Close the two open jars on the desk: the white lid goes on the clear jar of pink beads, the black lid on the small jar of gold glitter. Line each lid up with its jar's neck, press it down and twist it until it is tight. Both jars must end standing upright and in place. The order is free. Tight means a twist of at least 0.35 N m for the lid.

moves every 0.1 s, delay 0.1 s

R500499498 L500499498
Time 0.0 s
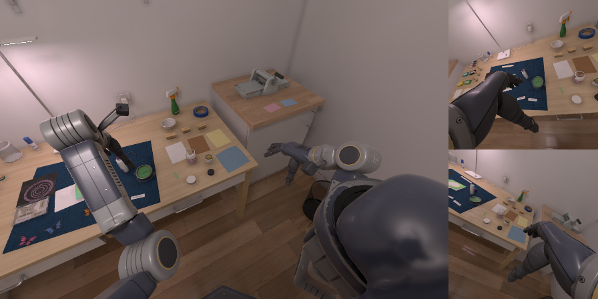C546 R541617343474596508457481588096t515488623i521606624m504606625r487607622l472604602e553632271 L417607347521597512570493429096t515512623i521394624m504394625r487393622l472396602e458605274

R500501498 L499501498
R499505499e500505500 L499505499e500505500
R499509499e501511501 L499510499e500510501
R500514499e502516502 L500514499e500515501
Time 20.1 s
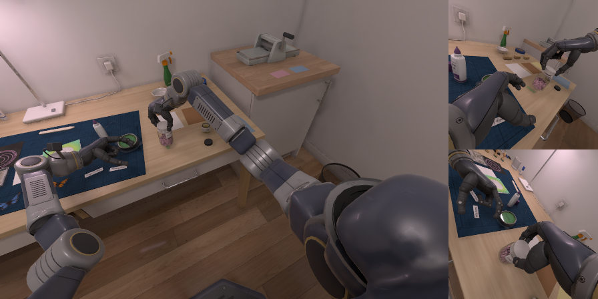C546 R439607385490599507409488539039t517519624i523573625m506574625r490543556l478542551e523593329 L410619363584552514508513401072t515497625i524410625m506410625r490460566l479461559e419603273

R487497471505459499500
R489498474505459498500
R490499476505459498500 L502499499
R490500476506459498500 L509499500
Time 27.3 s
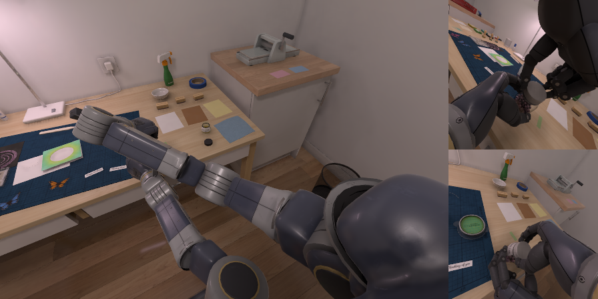C546 R429607364487598516537490592037t512520624i524569625m506575625r490543556l478542551e493595313 L427619364500531595599514496048t507487623i525426626m507423627r490457555l478458551e500589256

Rt516533489
hold
R500498499500495500500
R498497500502482498500e514507507
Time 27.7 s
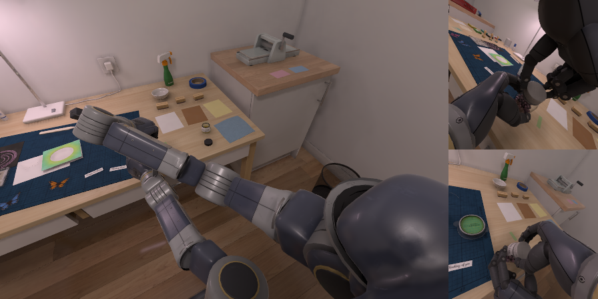C546 R429607364487598515536490593037t513520624i524569625m506575625r490543556l478542551e493595313 L427619364500531595599514496048t507487623i525426626m507423627r490457555l478458551e500589256

R498497500502480498500
R499498499501490499500
hold
Rt508533489m500484494
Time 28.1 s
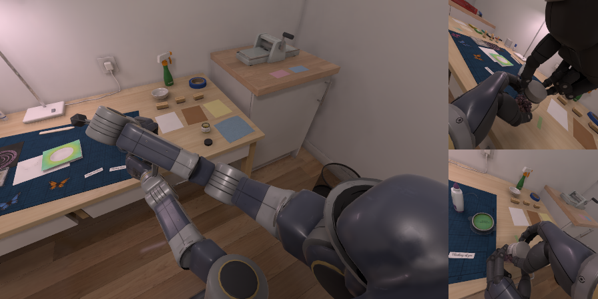C546 R428607364486598515514487598037t519520624i523569625m505573625r490543556l478542551e498599315 L426620364499531595599514496048t511488624i525425626m506424627r490457555l478458551e500589257

hold
hold
Rt507533489
hold
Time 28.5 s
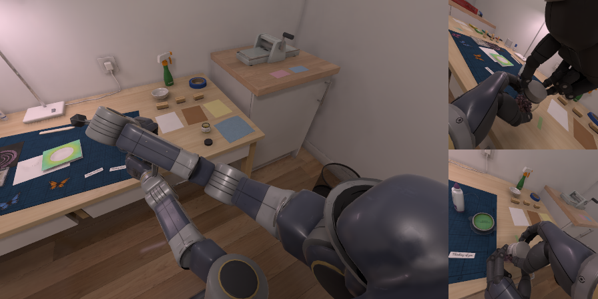C546 R428607364486598515514487598037t519520624i523569625m505573625r490543556l478542551e499599315 L426620364499531595599514497048t511488624i525426626m506424627r490457555l478458551e500589257

hold
Rt506533490 Lt506465492i497518495m500519493r500500501l500500501
Lt505482498i498505498m500506497r500501502
Lt504501501i499490500m500491499r500502506l501502505
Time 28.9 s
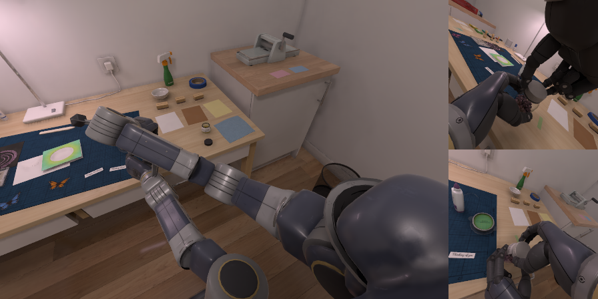C546 R428607364486598515514487598037t518520624i523569625m505573625r490543556l478542551e499599315 L426620364499531595599514497048t511488624i524425626m507424627r490457556l478458551e500588257

Lt504509501i500485500m499486499r500502509l501502508
R501498499t505532490 Lt504511500i499485499m499487499
Rt498531490m500486495 Li500492499
Rt495531490i499485496 Lt500503500i500498500m500498500r500500502
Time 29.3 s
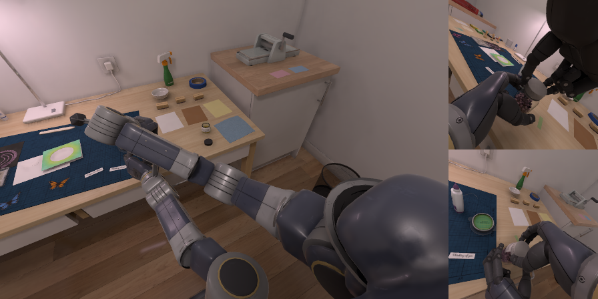C546 R428607364486598515515487598036t525521624i523571625m505572624r490543556l478542551e498598315 L426620364498531595599514497071t515496624i524409626m506410625r490460565l478461559e500588257

Li500501500
Rt495531490m501486495 Lt500499500m500501500
hold
Rt496531490m501485495 L500499495
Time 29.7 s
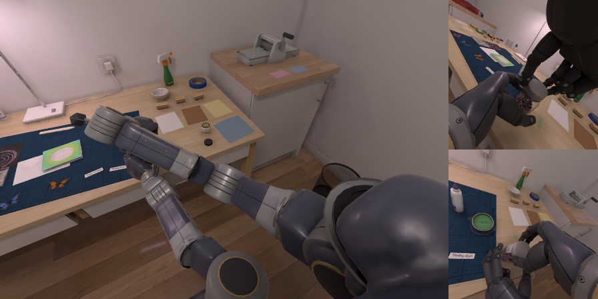C546 R428607364486598515515487598036t521521624i523570625m504573624r490543556l478542551e498598315 L426620364498531595599513498073t515497624i524409625m506409625r490460566l478460559e500587257

L500499487
L501499478
L502499470
R503499505t499530490i499486496m501483494 L502499469
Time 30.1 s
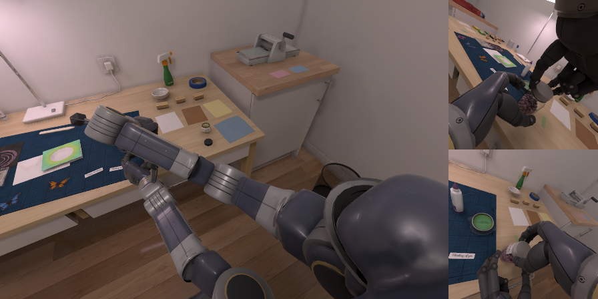C546 R428607364486598515515488598036t517521624i523570625m505574625r490543556l478542551e498598315 L427620357498531595599514498072t515497624i524409625m506409625r490460566l478460559e502591252

R508499518499499499500 L502499473
R514500532498497497500 L501500481
R520500544497496496500
R523499551497496496500
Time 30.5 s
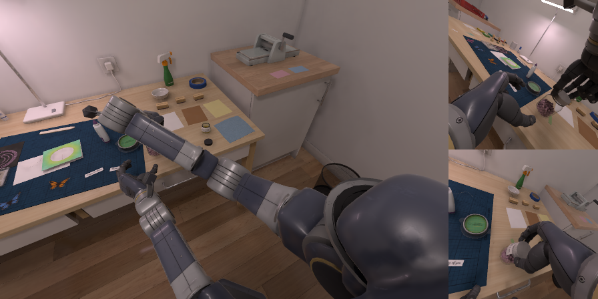C546 R432607375489599512512489599037t515520624i524569625m506574625r490543556l478542551e500597318 L427620348498531595599514498072t515497624i524409625m506409625r490460566l478460559e504597241

R523499552498496497500
R523501550498496497500
R522504547498496497500
R520506545498497497500
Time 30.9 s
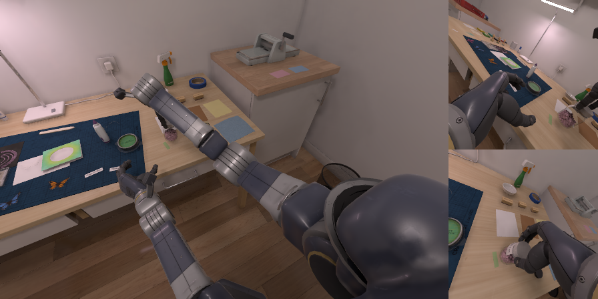C546 R443608397494600507505494600037t515520624i524569625m506575625r490543556l478542551e504590324 L427620348498531595599514498072t515497624i524409625m506409625r490460566l478460559e504597240

R519508545498497496500
R516510536498497497500
R509513519
R503513506
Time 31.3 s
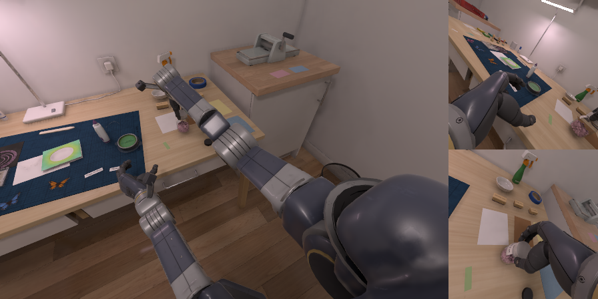C546 R451613414498600502501498600037t515520624i524569625m506575625r490543556l478542551e504579329 L427620348498531595599514498072t515497624i524409625m506409625r490460566l478460559e504597240

R500510500 L500499498
R500506498
hold
hold
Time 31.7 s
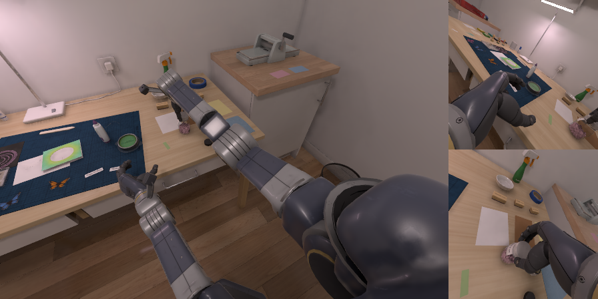C546 R451616416498600503501497600037t515520624i524569625m506575625r490543556l478542551e504579329 L427620348498531595599514498072t515497624i524409625m506409625r490460566l478460559e504597240

R501504499
Rt503531491
hold
hold
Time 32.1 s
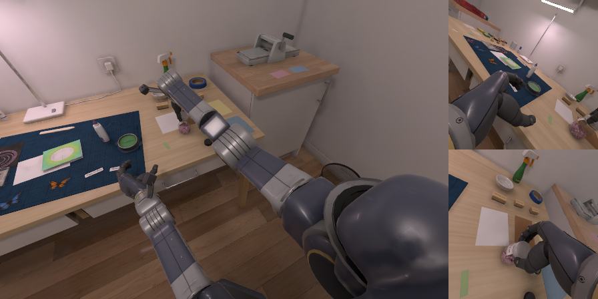C546 R451616416498600503501497600037t515520624i524569625m506574625r490543556l478542551e504579329 L427620348498531595599514498072t515497624i524409625m506409625r490460566l478460559e504597241

R501504498t501518496i498493498m500490497
Rt500502500i500499500m500499500
Rt500499500i500501500m500501500
Rt499498500i500502500m500502500
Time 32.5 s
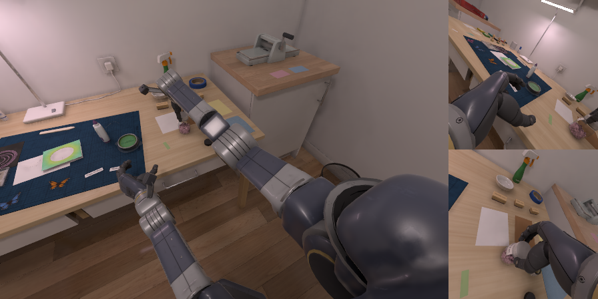C546 R451616416498600503501497600039t516519624i524571625m506575625r490543556l478542551e504579329 L427620348498531595599514498072t515497624i524409625m506409625r490460566l478460559e504597241

Rt499497500i500503500m500504500
Rt499493499i500507500m500507500r500499502l500499501
Rt500487499i500516500m500514500r500498504l500498504
Rt500490500i499513500m500509500r500496505l501497504
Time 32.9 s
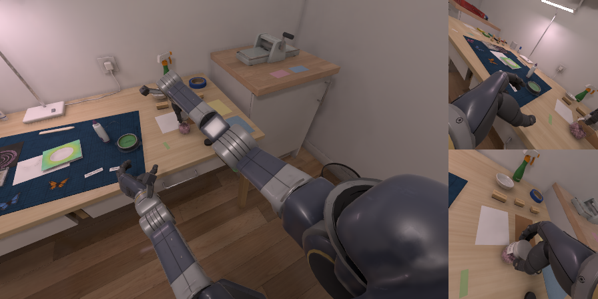C546 R451617415498600503501497600051t515513624i525577625m506581625r490543557l478541551e504579329 L427620347498531595599514498072t515497624i524409625m506409625r490460566l478460559e504597240

Ri499508500m500504500r500498506l501499505
Rr500500504
Rr500501503l500500503
Rt500501500r500500502
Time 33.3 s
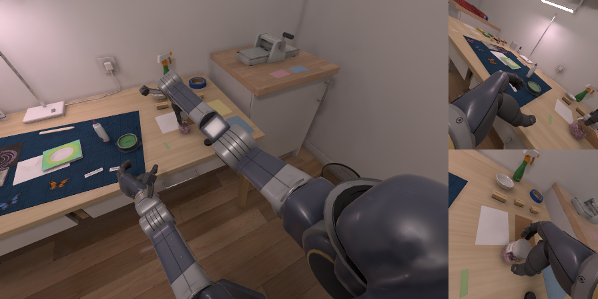C546 R451617415498600503501497600068t515505624i524587625m506588625r490540563l478539557e504579329 L427620347498531595599514498072t515497624i524409625m506409625r490460566l478460559e504597240

Rr500500502l500500502
Rr500500502
Rl501500501
hold
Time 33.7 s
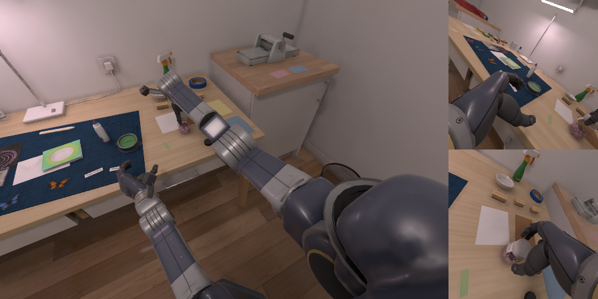C546 R451617415498600503501497600067t515506624i524587625m506588625r490541565l478539559e504579329 L427620347498531595599514498072t515497624i524409625m506409625r490460566l478460559e504597240

hold
hold
R500498498
R500497498
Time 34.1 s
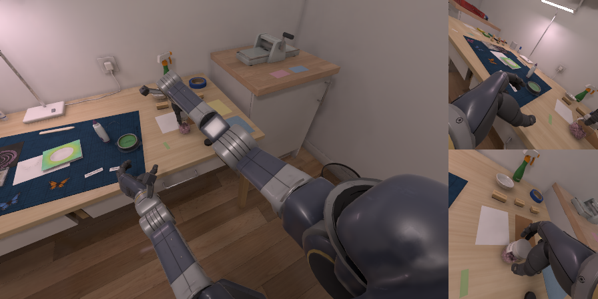C546 R451617415498600503501497600067t515506624i524587625m506588625r490541566l479539560e504579329 L427620347498531595599514498072t515497624i524409625m506409625r490460566l478460559e504597240

R500497499
L500499499
R500498498
hold
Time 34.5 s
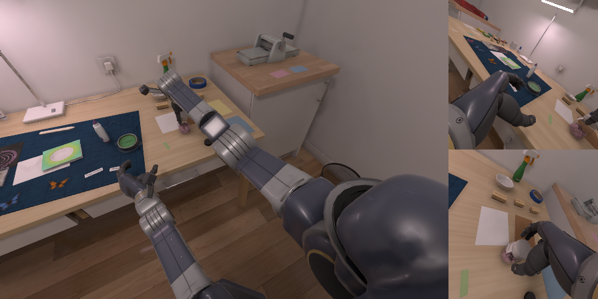C546 R451616415498600503501497600067t515506624i524587625m506588625r490541566l479539560e504579329 L427620347498531595599514498072t515497624i524409625m506409625r490460566l478460559e504597240

hold
hold
hold
hold
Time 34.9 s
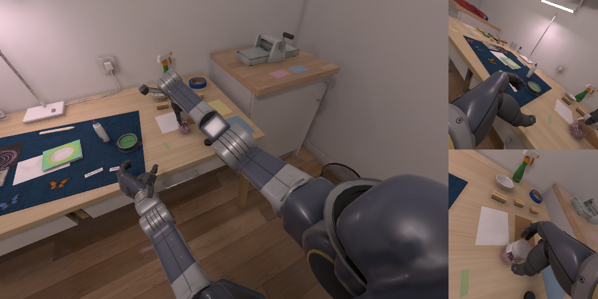C546 R451616415498600503501497600067t515506624i524587625m506588625r490541566l479539560e504579329 L427620347498531595599514498072t515497624i524409625m506409625r490460566l478460559e504596240

hold
hold
hold
hold
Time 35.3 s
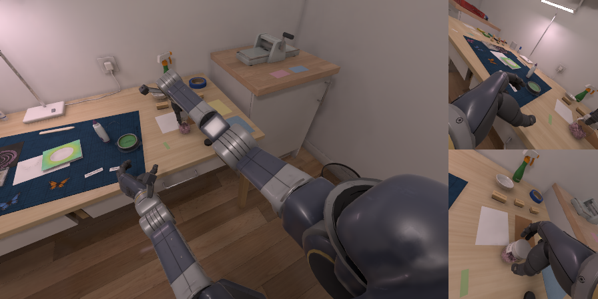C546 R451616415498600503501497600067t515506624i524587625m506588625r490541566l479539560e504579329 L427620347498531595599514498072t515497624i524409625m506409625r490460566l478460559e504596240

hold
hold
R500499499500497500500
R501499501500494500500
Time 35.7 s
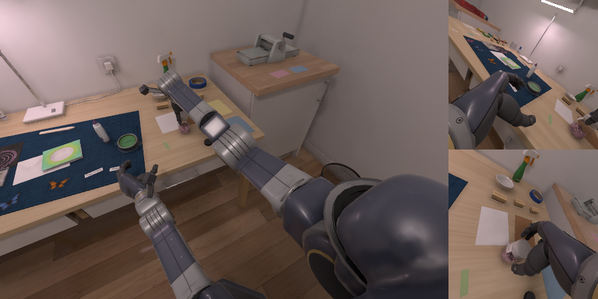C546 R451616415498600503500497600067t515506624i524587625m506588625r490541566l479539560e504579329 L427620347498531595599514498072t515497624i524409625m506409625r490460566l478460559e504596240

R502500501500493500500
R501500501500494500500
R500500500
R500499499501499500500
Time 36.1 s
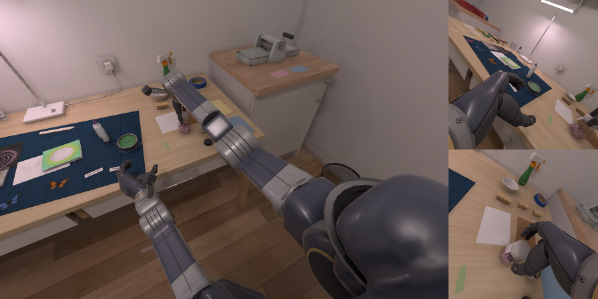C546 R452616416498600502491498600067t515506624i524587625m506588625r490541566l479539560e506580329 L427620347498531595599514498072t515497624i524409625m506409625r490460566l478460559e504596240

hold
hold
hold
Rt500505500i500495500m500497500
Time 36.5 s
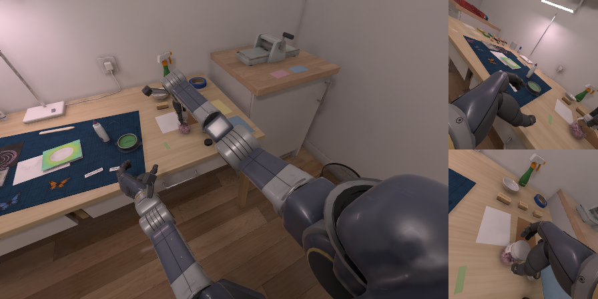C546 R452617416498600503491497600067t515506624i524587625m506588625r490541566l479539560e506580329 L427620347498531595599514498072t515497624i524409625m506409625r490460566l478460559e504596240

Rt500506500i500494500m500495500
Rt500506500i500494500m500495500
Rt500505500i500494500m500495500
Rt500504500i500495500m500495500
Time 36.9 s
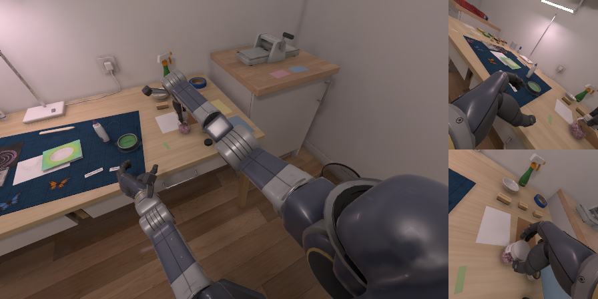C546 R452616416498600503491497600056t515512624i524581625m506583625r490541566l479539560e506580329 L427620347498531595599514498072t515497624i524409625m506409625r490460566l478460559e504596240

Rt500504500i500495500m500495500
Rt500504500i500495500m500495500
Rt500504500i500496500m500495500
Rt500504500i500496500m500495500
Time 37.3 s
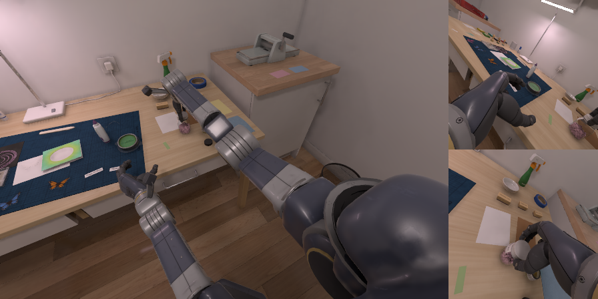C546 R452616416498600503491497600045t515516624i524575625m506577625r490541566l479539560e506580329 L427620347498531595599514498072t515497624i524409625m506409625r490460566l478460559e504596240

Rt500499500i500501500m500495500
Rt500504500i500499500m500499500
Rt501517497i499493499m500494498r500500498l500500498
Rt502530493i499486497m500489496r500500497
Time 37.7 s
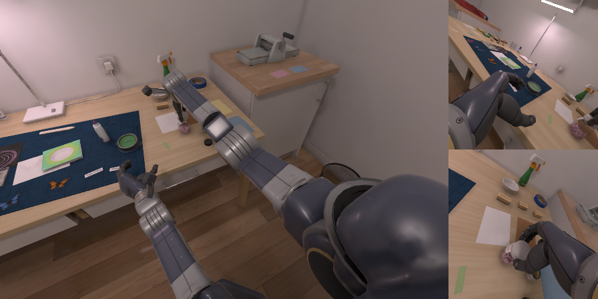C546 R452616416498600503491497600043t515516624i524574625m506574625r490541566l479539559e506580329 L427620347498531595599514498072t515497624i524409625m506409625r490460566l478460559e504596240

Rt503533491i498485497m499485495l501500497
Rt503533491i498483496m499483495r500500497
Rr500500497l501501497
Rt503532490i498483496
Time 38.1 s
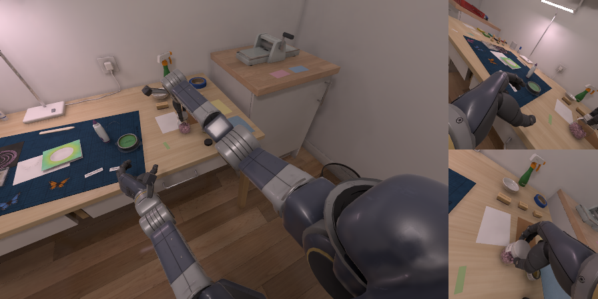C546 R452616416498600503491497600039t515519624i524573625m505573625r490540562l479539556e506580329 L427620347498531595599514498072t515497624i524409625m506409625r490460566l478460559e504596240

Rr500500497l500500498
Rl500500498
hold
Rr500501498l500501498
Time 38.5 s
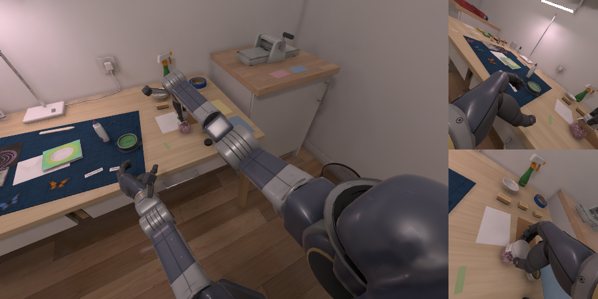C546 R452616416498600503491497600039t515519624i524573625m505573625r490540559l479540553e506580329 L427620347498531595599514498072t515497624i524409625m506409625r490460566l478460559e504596240

hold
hold
Rt502532490r499501498l500501499
hold
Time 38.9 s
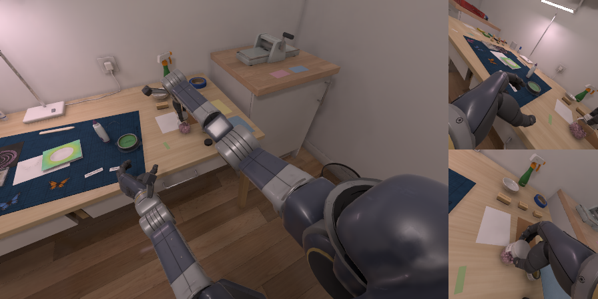C546 R452616416498600503491497600039t515519624i524573625m505573625r490541557l479541552e506580329 L427620347498531595599514498072t515497624i524409625m506409625r490460566l478460559e504596240

R500498498
R500495498
R500489499
R498484494500498500500
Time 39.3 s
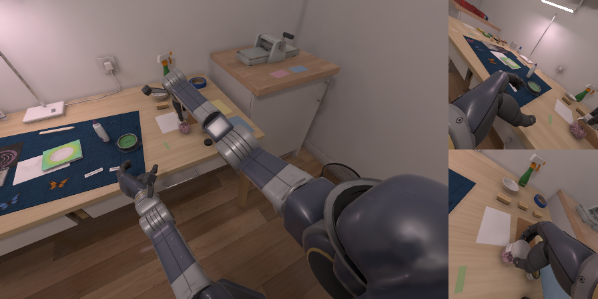C546 R452615416498600503491497600039t515519624i524573625m505573625r490542556l478541551e506580329 L427620347498531595599514498072t515497624i524409625m506409625r490460566l478460559e504596240

R493483481501495501500
R489484468502492502500e511523497
R485487460502490502500e512525495
R483490456503488502500
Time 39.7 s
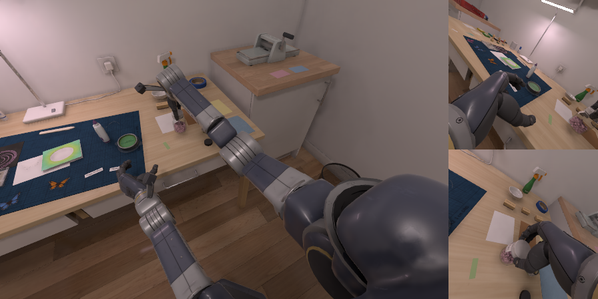C546 R448609407495600505482494598039t515519624i524573625m505573625r490542556l478541551e509585329 L427620347498531595599514498072t515497624i524409625m506409625r490460566l478460559e504596240

R482493454503487502500
R481495453503487502500
R480498451503485502500
R480499451504484502500t501532490r500501500 L500499502
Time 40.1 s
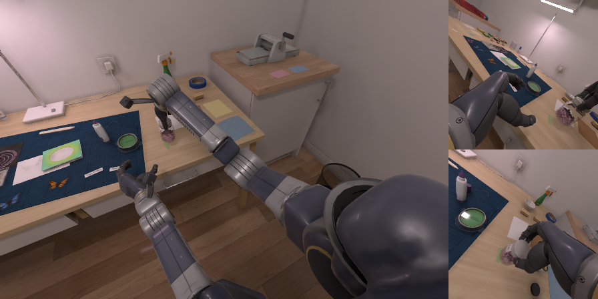C546 R439606388491599509463488592039t515519624i524573625m505573625r490542556l478541551e512596324 L427619348498531595599514498072t515497624i524409625m506409625r490460566l478460559e504596240

R480500452504485502500 L499497509
R482500455503486502500 L499497515
R485500463503488502500 L499499519
R490500475502492501500 L500499520
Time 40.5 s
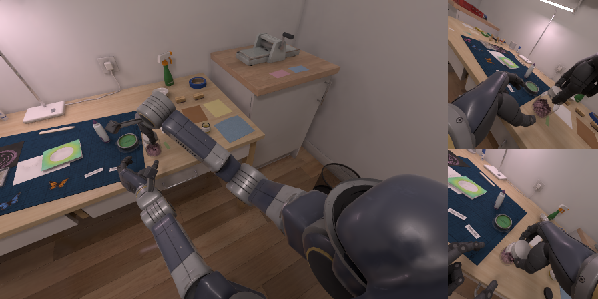C546 R431606368485598512444482581039t514519624i524573625m505574625r490543556l478541551e513605319 L427619353498531595599514498072t515497624i524409625m506409625r490460566l478460559e504594245

R496499488 L500499520
R499499496 L500499518
L499499514
L499499509
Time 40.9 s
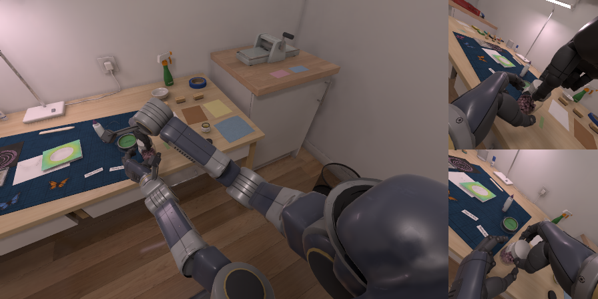C546 R429606363484598513441480578039t514519624i524573625m505574625r490543556l478541551e513607317 L427619362498531595599514498072t515497624i524409625m506409625r490460566l478460559e502589254

L500499503
hold
hold
hold
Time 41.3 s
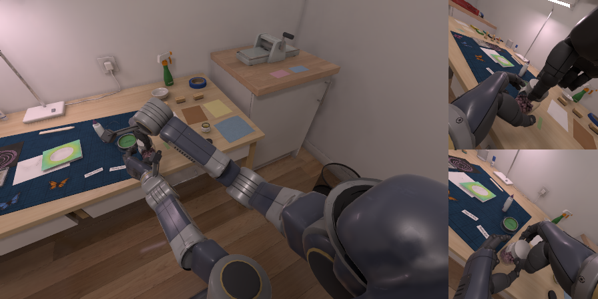C546 R429606363484598513441481578039t514519624i524573625m505574625r490543556l478541551e513607317 L427619363498531595599514498072t515497624i524409625m506409625r490460566l478460559e501587256

hold
hold
hold
R499499500
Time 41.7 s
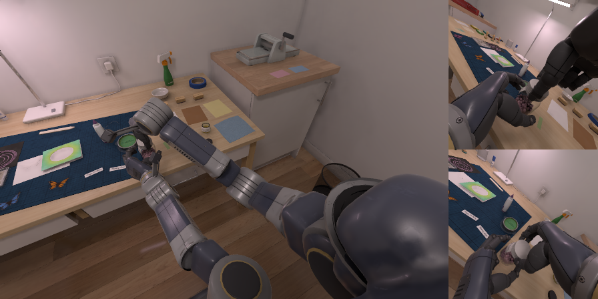C546 R429606363484598513441481578039t514519624i524573625m505574625r490543556l478541551e513607317 L427619363498531595599514498072t515497624i524409625m506409625r490460566l478460559e501588256

hold
R500499499
hold
hold
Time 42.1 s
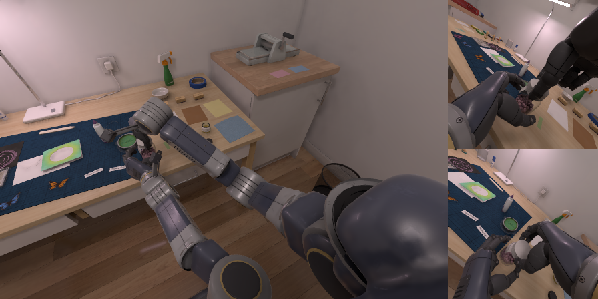C546 R429606364484598513441481578039t514519624i524573625m505574625r490543556l478541551e513607317 L427619363498531595599514498072t515497624i524409625m506409625r490460566l478460559e501588256

hold
hold
hold
hold
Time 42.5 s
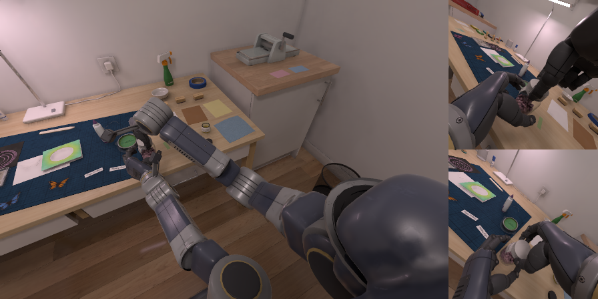C546 R429606364484598513441481578039t514519624i524573625m505574625r490543556l478541551e513607317 L427619363498531595599514498072t515497624i524409625m506409625r490460566l478460559e501588256

Lt500494500i500505500m500505500
L500499500
Lt500494500i500505500m500505500
Lt500495500i500505500m500505500
